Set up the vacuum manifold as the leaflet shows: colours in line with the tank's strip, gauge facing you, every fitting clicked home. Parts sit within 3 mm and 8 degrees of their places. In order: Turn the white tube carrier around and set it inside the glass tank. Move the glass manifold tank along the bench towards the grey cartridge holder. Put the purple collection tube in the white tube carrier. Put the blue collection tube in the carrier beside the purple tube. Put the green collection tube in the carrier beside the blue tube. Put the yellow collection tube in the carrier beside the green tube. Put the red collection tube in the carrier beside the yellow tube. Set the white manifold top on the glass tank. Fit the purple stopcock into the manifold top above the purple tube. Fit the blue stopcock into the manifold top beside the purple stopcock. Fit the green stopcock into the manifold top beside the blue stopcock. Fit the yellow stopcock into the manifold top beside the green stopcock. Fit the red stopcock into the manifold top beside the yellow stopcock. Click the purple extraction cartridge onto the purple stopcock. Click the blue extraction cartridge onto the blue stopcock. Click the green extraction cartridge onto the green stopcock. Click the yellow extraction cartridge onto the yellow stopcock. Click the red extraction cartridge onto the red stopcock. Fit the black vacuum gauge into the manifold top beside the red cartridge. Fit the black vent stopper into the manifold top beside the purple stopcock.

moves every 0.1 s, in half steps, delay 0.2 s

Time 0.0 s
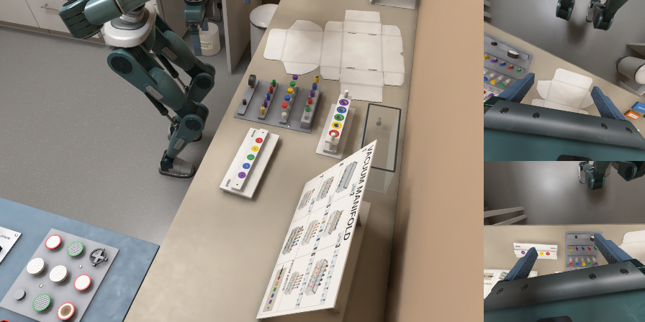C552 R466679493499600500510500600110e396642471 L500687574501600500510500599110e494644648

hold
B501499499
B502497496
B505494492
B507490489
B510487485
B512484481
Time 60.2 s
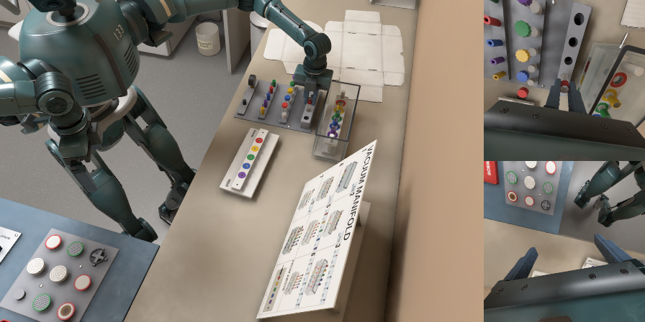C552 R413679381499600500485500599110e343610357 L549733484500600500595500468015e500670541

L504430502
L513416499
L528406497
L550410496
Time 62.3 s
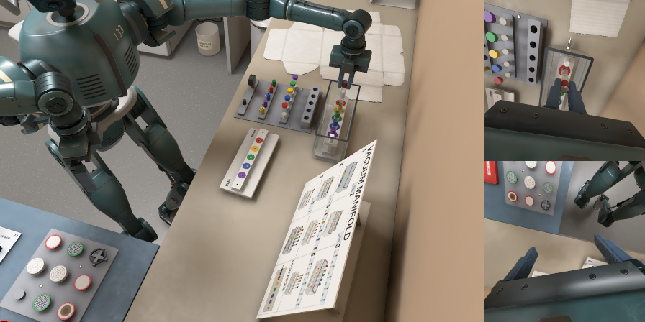C552 R413679381499600500485500599110e343610357 L573717484500600500595500468015e508666521

L500558500
L499548502
L500530500
L500514500
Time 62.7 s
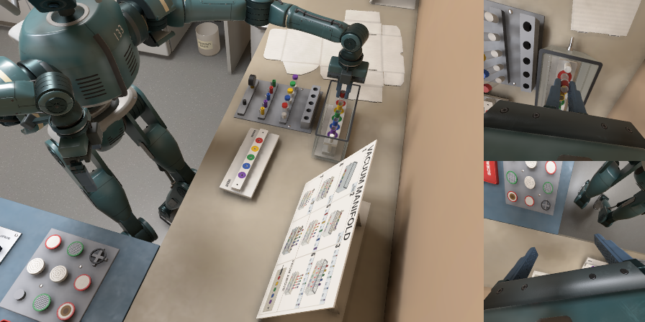C552 R413679381499600500485500599110e343610357 L573727484500600500595500468015e507671520

hold
hold
hold
L500502500500500500512
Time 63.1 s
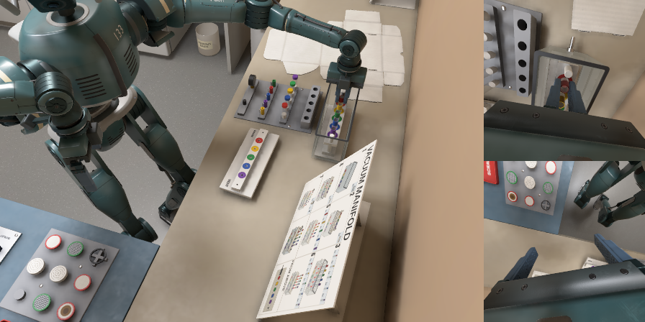C552 R413679381499600500485500599110e343610357 L573731484500600500595500468015e507672520

hold
hold
hold
hold
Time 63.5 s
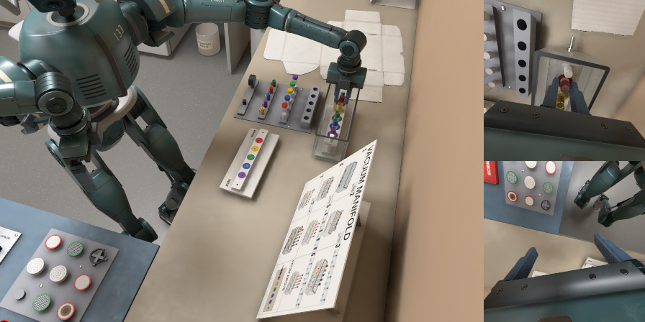C552 R413679381499600500485500599110e343610357 L573732484500600500595500468027e507672520

L500498500
L500486500
L500468500
L493446497
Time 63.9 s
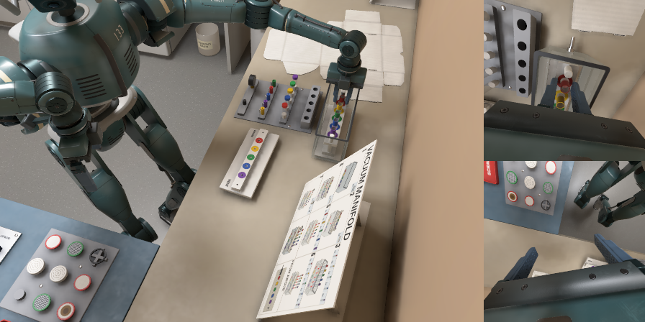C552 R413679381499600500485500599110e343610357 L573731484500600500595500468027e507672520

L483430488e502470516
L462432476
L435452460501502503500
L416478449501502503519
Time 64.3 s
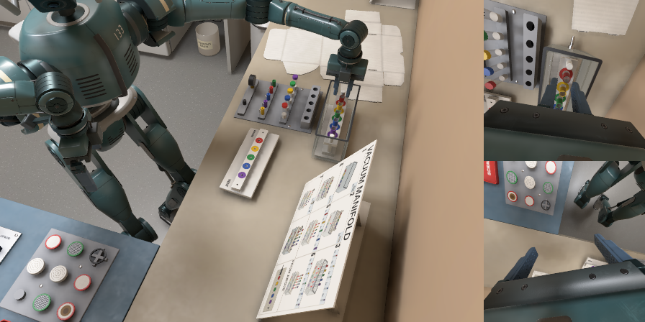C552 R413679381499600500485500599110e343610357 L572721483501600500595499468027e507668522

L406502445499502502500
L405516444
L405526444499502502500
L407530443e499512497
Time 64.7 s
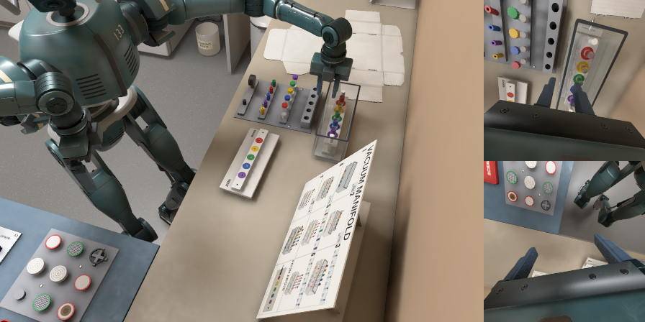C552 R413679381499600500485499599110e343610357 L556715473501600500594500467039e506668529

L405532442499502502500e501508492
L407530443499502502500
L407530443499502502500
L408530446
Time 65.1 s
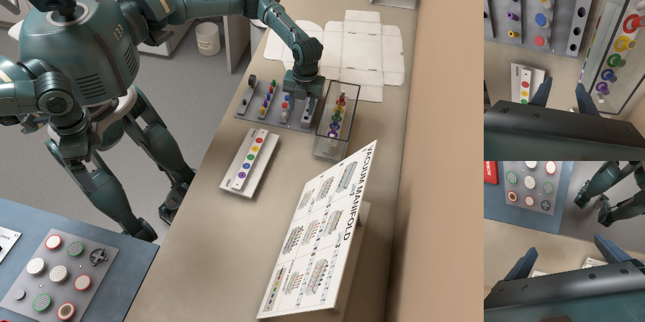C552 R413679381499600500485500599110e343610357 L536721461501600500594499466046e505670529

L408530446499502502500
L409530444
L409530444500502500500
L420526453500502500500
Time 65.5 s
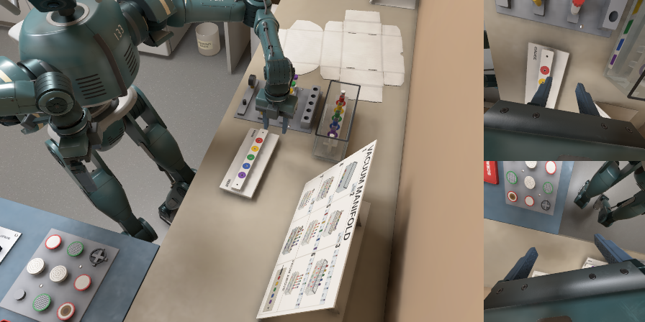C552 R413679381499600500485500599110e343610357 L517727449500600500593500464046e506675523

L443518466
L465510480499502502500
L484504491
hold
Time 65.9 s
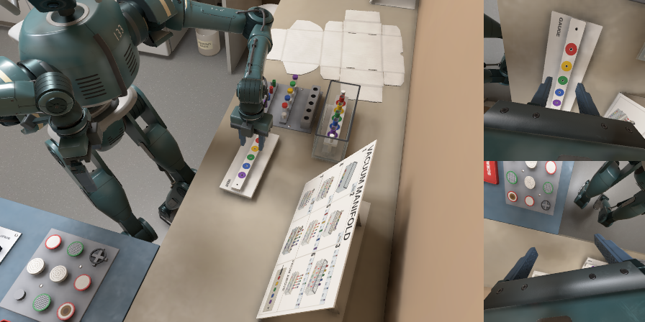C552 R413679381499600500485500599110e343610357 L500732439501600500593499463046e506680514

hold
L505512498
L508528497
L507542494
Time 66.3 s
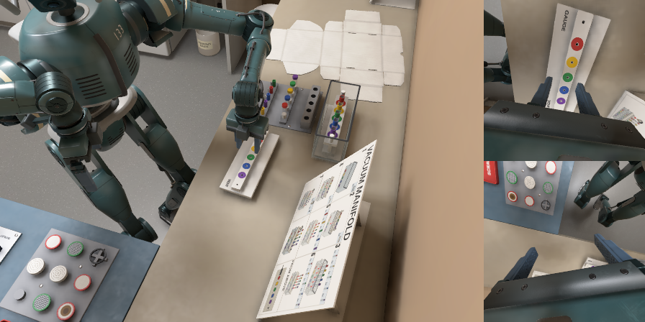C552 R413679381499600500485500599110e343610357 L498733437500600500593500463046e506681512

L507550494e496512494
L506542496
L502528501
L499514502
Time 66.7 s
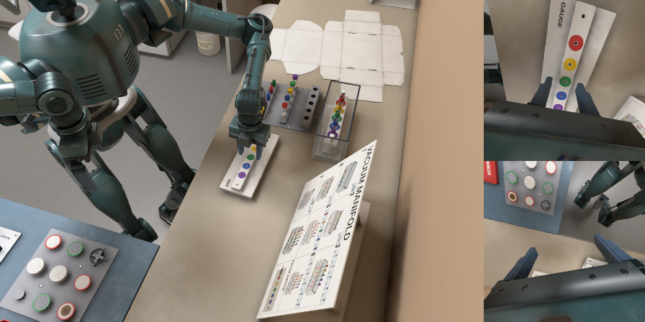C552 R413679381499600500485500599110e343610357 L500741436500600500593500463046e505683511

hold
hold
L500500500500500500460
L500500500500500500460
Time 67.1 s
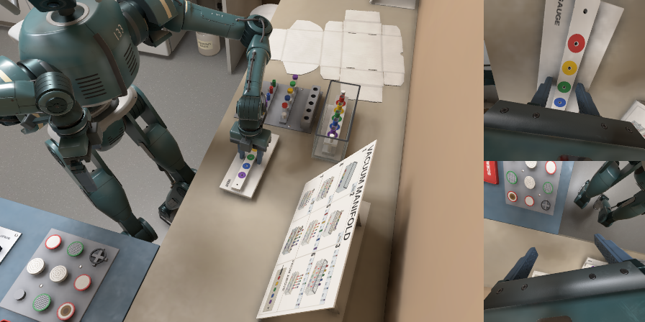C552 R413679381499600500485500599110e343610357 L500745436500600500593500463046e505684511

L500500500500500500460
L500500500500500500465
hold
hold
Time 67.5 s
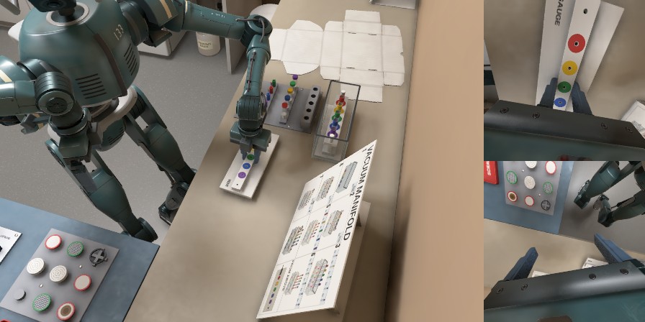C552 R413679381499600500485500599110e343610357 L500745436500600500593500463028e505684511

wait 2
L502478501
L505454504
L518426514
L531412529
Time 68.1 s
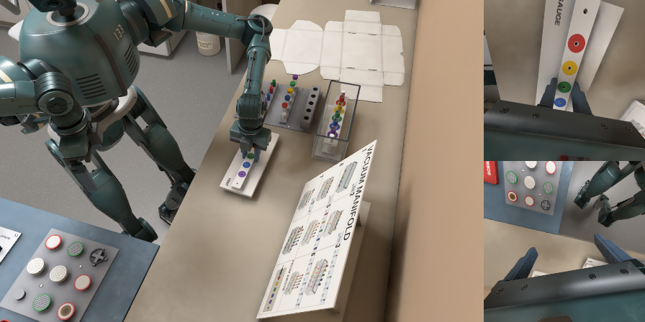C552 R413679381499600500485499599110e343610357 L500742437500600500593500463028e505684511

L547414547500498500500
L557428559
L565442566501498498500
L567452570501498498500
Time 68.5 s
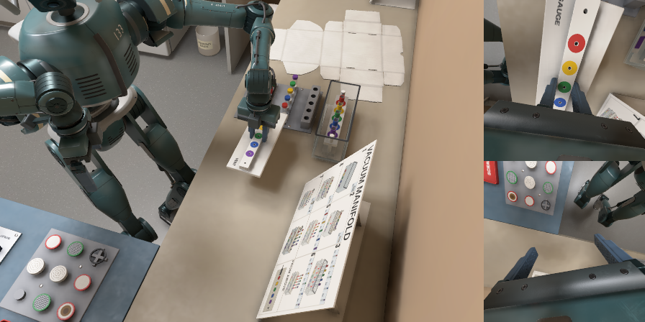C552 R413679381499600500485499599110e343610357 L508725444500600500593500463028e507677518

L572458574500496500500
L573462577500496500500
L575466577
L575466577501498498500
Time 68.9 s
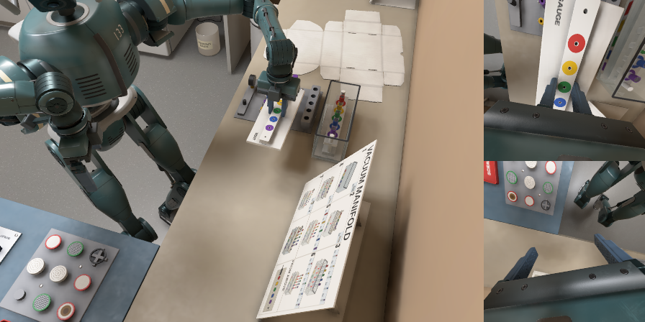C552 R413679381499600500485499599110e343610357 L522716460500600500594500465028e504670531

L574466575501496498500
L569468571
L553476557500498500500e492484518
L537482539500498500500e494486513
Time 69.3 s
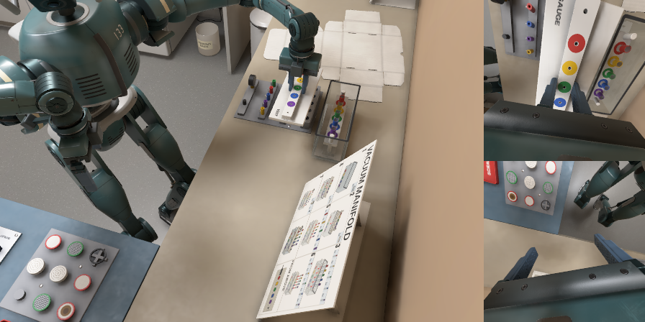C552 R413679381499600500485500599110e343610357 L538709476500600500594500467028e501666540

L520490520
hold
hold
hold
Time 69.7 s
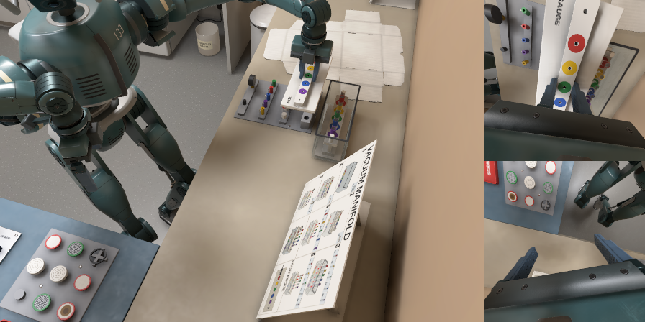C552 R413679381499600500485499599110e343610357 L544706484500600500595500468028e500664543

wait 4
L519498487
L542498471
L568500452
L583504441501500498500
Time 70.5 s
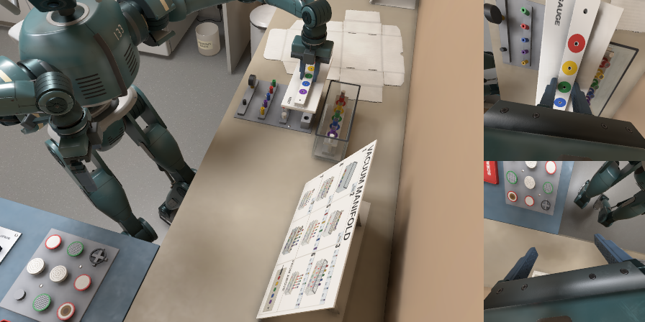C552 R413679381499600500485500599110e343610357 L546706483500600500595500468028e501664541

L584514439
L574526448
L545536468
L519542487
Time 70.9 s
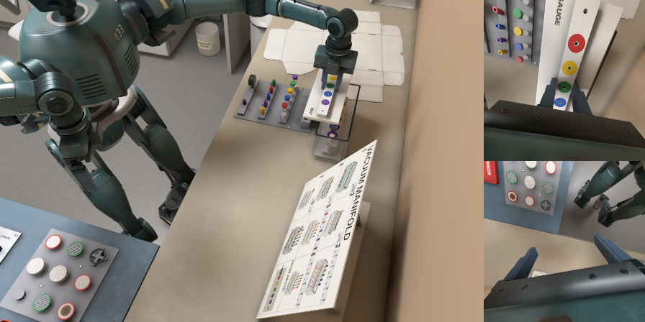C552 R413679381499600500485500599110e343610357 L562708471499600500595501468028e508665522

L504536500
L501526503
L500518500
L498516499
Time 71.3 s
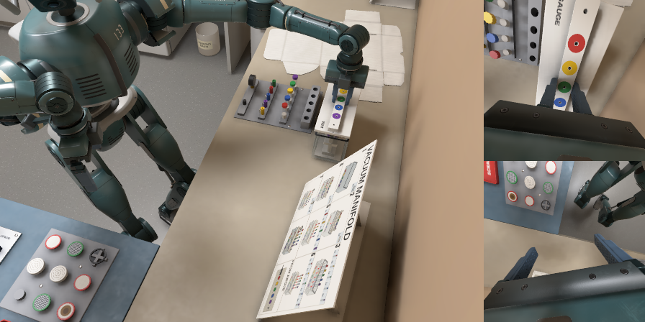C552 R413679381499600500485500599110e343610357 L568716467500600500595500468028e509668513

L500512500
hold
hold
L500502500501500498512
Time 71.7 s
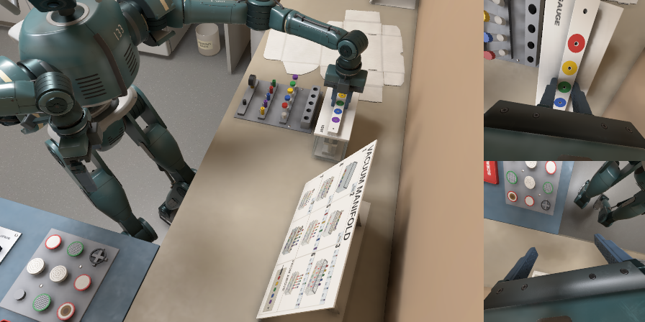C552 R413679381499600500485500599110e343610357 L568720467499600499595500468028e509669513

hold
hold
hold
hold
